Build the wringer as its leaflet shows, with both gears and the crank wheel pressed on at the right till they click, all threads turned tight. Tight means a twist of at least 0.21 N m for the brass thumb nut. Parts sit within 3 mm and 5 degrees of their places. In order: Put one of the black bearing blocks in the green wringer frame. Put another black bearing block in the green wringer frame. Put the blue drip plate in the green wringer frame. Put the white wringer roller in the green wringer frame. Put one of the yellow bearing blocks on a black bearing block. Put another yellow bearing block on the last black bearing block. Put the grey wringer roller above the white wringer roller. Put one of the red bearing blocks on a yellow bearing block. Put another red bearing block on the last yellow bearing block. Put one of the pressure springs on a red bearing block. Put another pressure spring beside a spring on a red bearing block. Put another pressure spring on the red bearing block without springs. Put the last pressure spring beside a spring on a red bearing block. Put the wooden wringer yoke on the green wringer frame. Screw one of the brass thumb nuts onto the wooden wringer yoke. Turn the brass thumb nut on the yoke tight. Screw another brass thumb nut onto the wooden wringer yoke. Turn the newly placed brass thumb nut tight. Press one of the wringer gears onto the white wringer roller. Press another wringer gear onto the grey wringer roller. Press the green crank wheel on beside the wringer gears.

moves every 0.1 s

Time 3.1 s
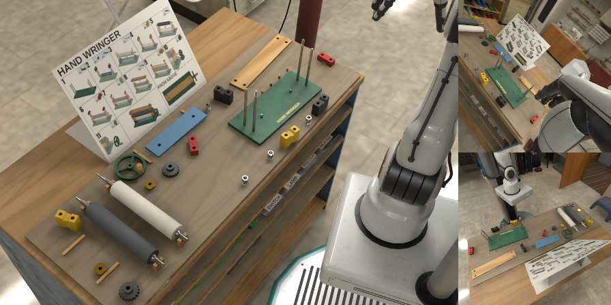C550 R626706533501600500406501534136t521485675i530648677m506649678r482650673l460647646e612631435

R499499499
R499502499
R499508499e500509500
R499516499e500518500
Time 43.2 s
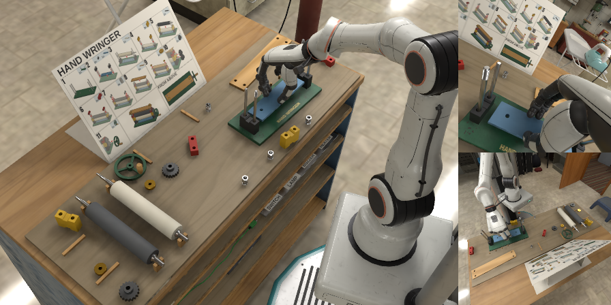C550 R543768529493599492430501571031t521541676i533588676m510599678r485561580l469559573e601651430

R503504499499499506500
R503505499499500506500
R502505499
R501503499500500502500
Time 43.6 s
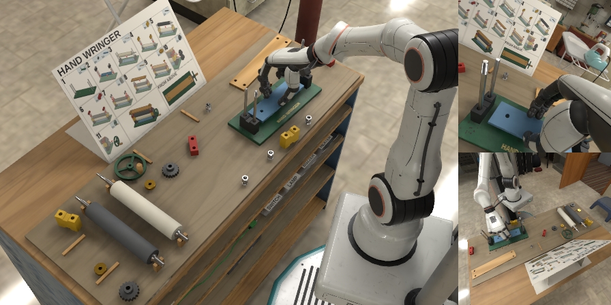C550 R544771529486598490430497571031t521541676i533588676m510599678r485561580l469559573e601651432

hold
R500500500500500500500
hold
hold
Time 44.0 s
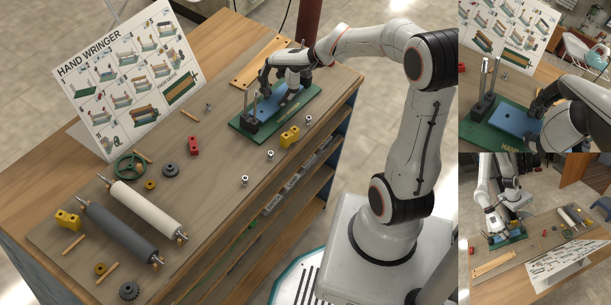C550 R544771529485598490429496571031t521541676i533588676m510599678r485561580l469559573e601652433

R501502500
R501505500
R500506499
R500506499
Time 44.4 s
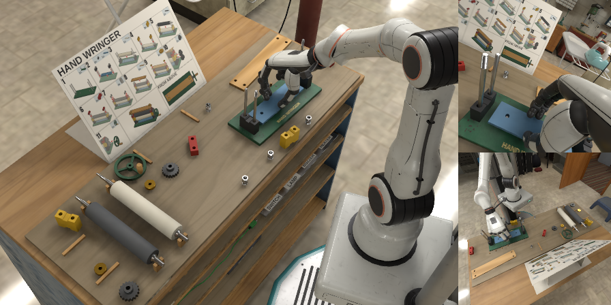C550 R544773529485598490430496571031t521541676i533588676m510599678r485561580l469559573e600652434

R500506500
R500505500
R501503499
hold
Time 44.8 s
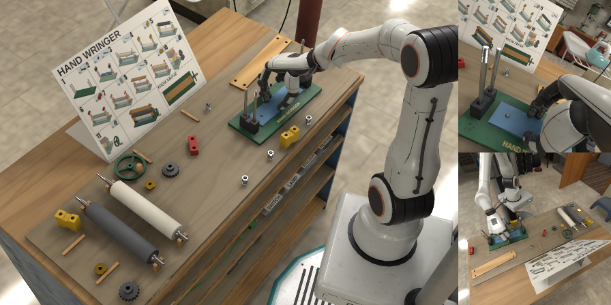C550 R544775529485598490429496571031t521541676i533588676m510599678r485561580l469559573e600652435

hold
hold
Rt501510497i500501500m499491497
R499500499t501502499i500506501m499496499r500499502l501499502
Rt500493501i501511502m499501500r501497509l501497508
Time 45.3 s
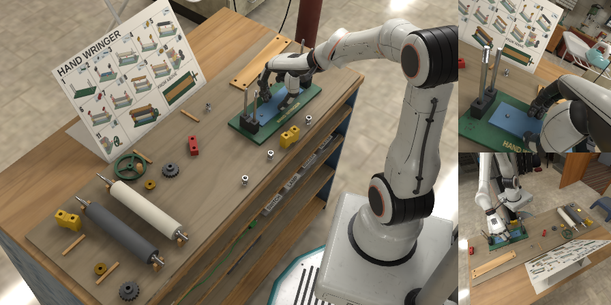C550 R544775529485598490429496571033t521540675i533592677m509598678r485560582l469558574e600652435

R500498499t500491501i501512502m500503500r501497512l501497510
R499487500t500490501m500504500
R496476504t500495500i500503500r500498504l501500505
R483475515r500500502
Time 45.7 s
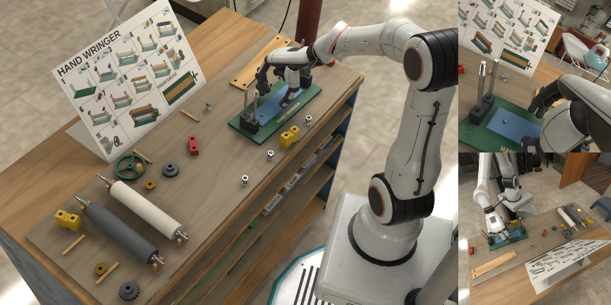C550 R542769530485598491430496571049t521531676i534601678m509602678r486557593l470556584e601652433

R470481527
R463490533
R459493533501499500500t500497500i500503500m500503500
R457494523502496501500i500504500
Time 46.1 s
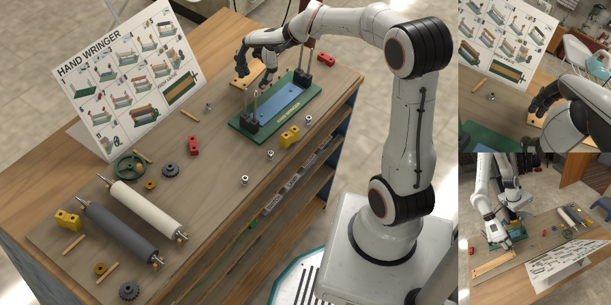C550 R528765543486598489429498570050t521531676i533602678m509603678r486557594l470556585e595655444

R455493510502492501500
R461495488503488501500
R467497469503484501500
R473497459503483501500
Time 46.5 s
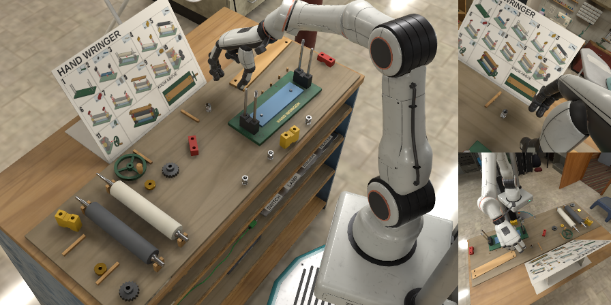C550 R509763538489599490416496553055t521529676i534605678m509605678r486557594l470556585e589657448

R475498457503483501500
R476499456503482501500
R476499456502481501500
R476499456501482500500
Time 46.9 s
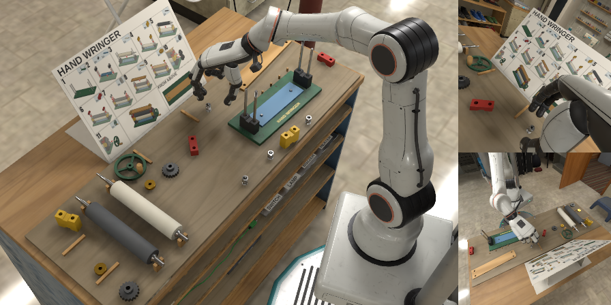C550 R498763519492599492404494528055t521528676i534605678m509605678r486557594l470556585e588655443

R476499455501482500500
R476498456501482501500
R476499456501482501500
R477499456501482500500
